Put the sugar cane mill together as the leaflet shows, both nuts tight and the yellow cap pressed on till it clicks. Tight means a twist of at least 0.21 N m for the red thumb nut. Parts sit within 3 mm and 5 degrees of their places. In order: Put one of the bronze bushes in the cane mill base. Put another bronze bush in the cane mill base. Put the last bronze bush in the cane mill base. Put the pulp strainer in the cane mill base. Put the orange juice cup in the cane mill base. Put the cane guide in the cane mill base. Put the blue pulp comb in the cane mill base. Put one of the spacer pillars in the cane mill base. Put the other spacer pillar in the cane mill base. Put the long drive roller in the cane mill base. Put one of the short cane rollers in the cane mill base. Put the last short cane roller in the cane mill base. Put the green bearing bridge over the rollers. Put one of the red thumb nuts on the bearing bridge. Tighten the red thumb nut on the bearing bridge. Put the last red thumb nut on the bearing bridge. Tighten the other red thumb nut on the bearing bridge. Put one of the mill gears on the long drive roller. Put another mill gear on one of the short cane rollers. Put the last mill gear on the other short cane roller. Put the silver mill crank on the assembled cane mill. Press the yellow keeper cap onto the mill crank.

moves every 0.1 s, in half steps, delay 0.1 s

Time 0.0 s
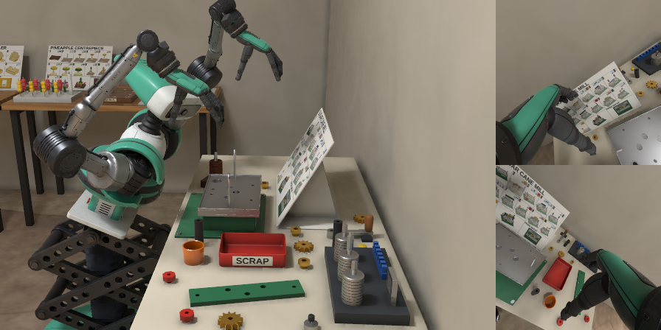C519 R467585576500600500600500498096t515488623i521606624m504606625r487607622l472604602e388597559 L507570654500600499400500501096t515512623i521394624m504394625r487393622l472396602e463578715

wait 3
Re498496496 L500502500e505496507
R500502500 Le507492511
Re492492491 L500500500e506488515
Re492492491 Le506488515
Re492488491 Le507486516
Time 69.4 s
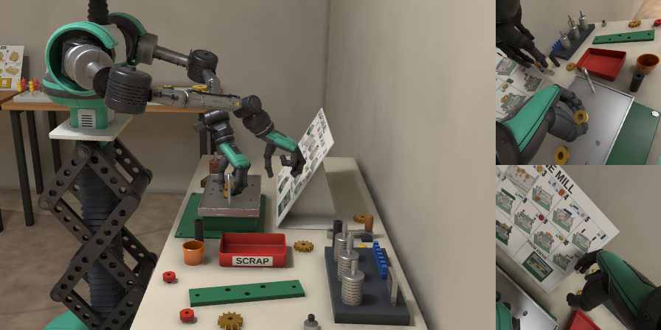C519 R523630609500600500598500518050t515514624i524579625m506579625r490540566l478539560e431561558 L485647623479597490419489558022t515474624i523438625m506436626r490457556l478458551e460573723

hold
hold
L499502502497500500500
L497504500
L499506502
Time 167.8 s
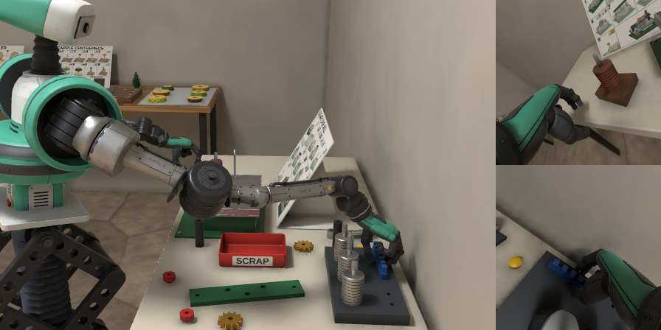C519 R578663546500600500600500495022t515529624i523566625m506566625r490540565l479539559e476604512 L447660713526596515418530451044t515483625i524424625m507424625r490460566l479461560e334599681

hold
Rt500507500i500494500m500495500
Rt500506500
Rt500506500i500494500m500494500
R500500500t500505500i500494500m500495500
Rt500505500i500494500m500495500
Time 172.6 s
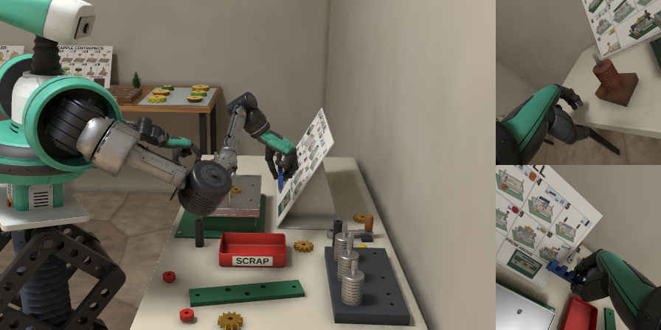C519 R519629604500600500600500496007t515536624i523558626m507558625r490543556l478542551e475608524 L447660713526596515418530451044t515483625i524424625m507424625r490460566l479461560e334599681

R437498599e484492585
R439500597e480490587
R442506592e481482580
R456532573e485486553
R473556545e486502527
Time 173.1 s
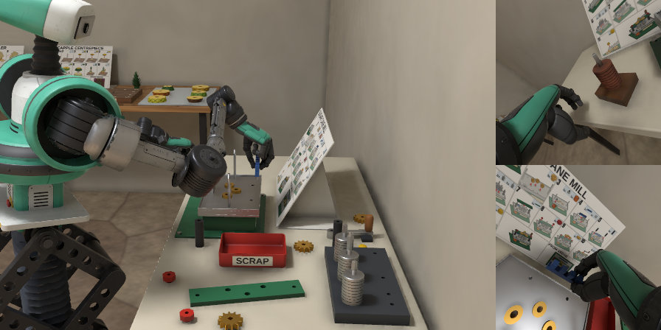C519 R505630629500600500600500496007t515536624i523558626m507558625r490543556l478542551e471605546 L447660713526596515418530451044t515483625i524424625m507424625r490460566l479461560e334599681

R488572518e486520507
R496566505e488524495
R501546498
R501526498
R500510500501500498500
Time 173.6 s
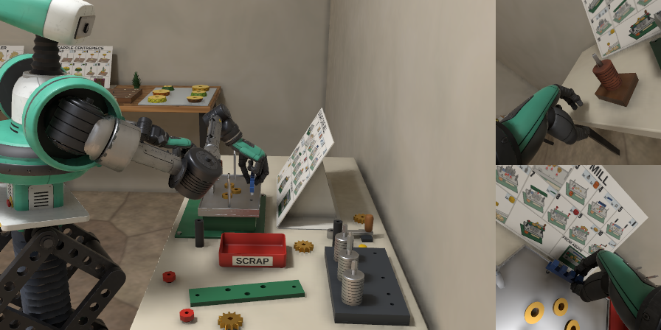C519 R502644633500600500600500496007t515536624i523558626m507558625r490543556l478542551e468608549 L447660713526596515418530451044t515483625i524424625m507424625r490460566l479461560e334599681

hold
hold
hold
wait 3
R497506497
R495512496502502501500
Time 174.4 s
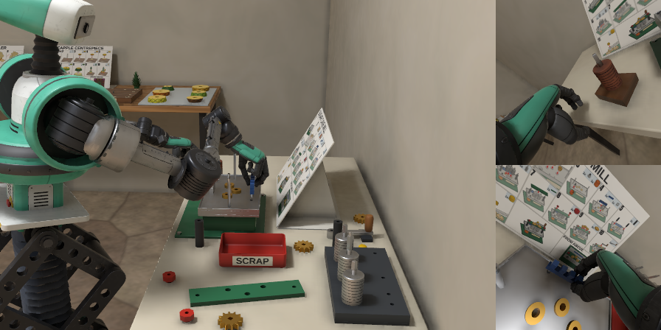C519 R502645633500600501600500496007t515536624i523558626m507558625r490543556l478542551e468609548 L447660713526596515418530451044t515483625i524424625m507424625r490460566l479461560e334599681

R498512496
R503506497
R503504500
hold
R497500500
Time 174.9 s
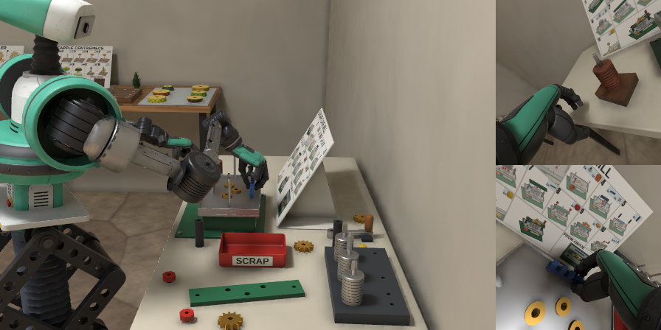C519 R502648632500600501600500495007t515536624i523558626m507558625r490543556l478542551e468610548 L447660713526596515418530451044t515483625i524424625m507424625r490460566l479461560e334599681

R497500497
R500500497
hold
R501504498
R500508500
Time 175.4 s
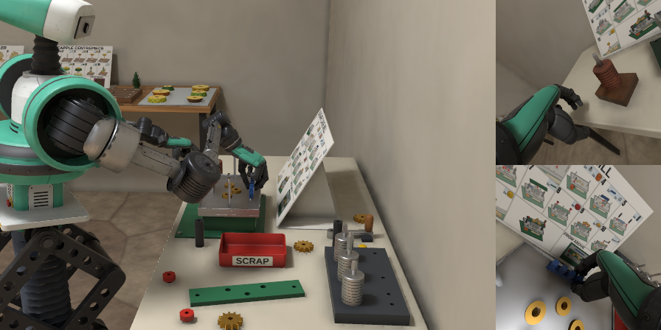C519 R502648632500600501600500495007t515536624i524558626m507558625r490543556l478542551e468610548 L447660713526596515418530451044t515483625i524424625m507424625r490460566l479461560e334599681

R500512500
R500510500
hold
R498502499
hold
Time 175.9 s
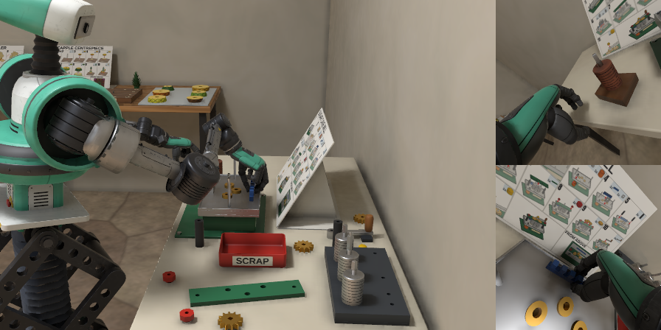C519 R502650632500600501600500495007t515536624i524558626m507558625r490543556l478542551e467611547 L447660713526596515418530451044t515483625i524424625m507424625r490460566l479461560e334599681

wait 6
Rt501508498i500495499m499496499
Rt499500500i500499500m500499500
Rt500499500i500501500m500501500
R500502500t500499500i499502500m500502500
Rt500498500i499502500m500503500
Rt500498500i500503500m500503500
Rt500496499i500506499m500506500r500499504l500499503
Rt500497499i500506499m500507500
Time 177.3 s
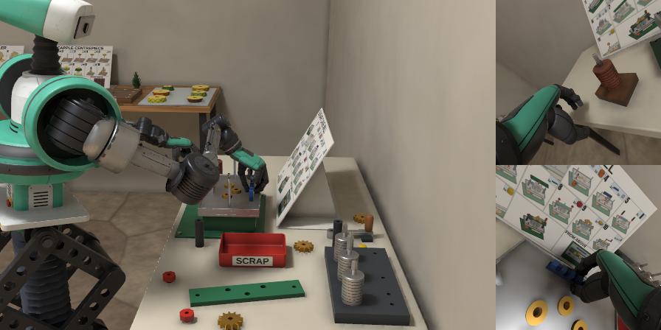C519 R502650632500600501600500495012t515533624i523560626m506560625r490543556l478542551e467611547 L447660713526596515418530451044t515483625i524424625m507424625r490460566l479461560e334599681

R501500498t500497500i500506499m500507501r500498507l501498506
Rm500507502r500500504
Ri501504501m500506502r500501503l500500503
Rm500506502r500500502l500500502
Rl500500502
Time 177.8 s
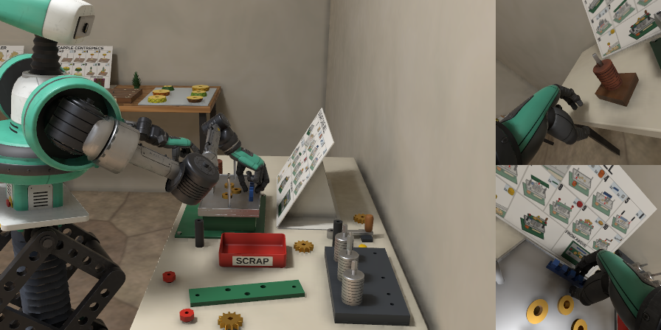C519 R501650632500600501600500495020t515529624i523565624m506564624r490542563l478540557e467611547 L447660713526595515418530451044t515483625i524424625m507424625r490460566l479461560e334599681

Ri501503502m500506503
R504494498r500499501
R504476498r500499501
R506454499
R502432501i500499499m500500501r500500501
R499438502i500497499m500496499r500500501
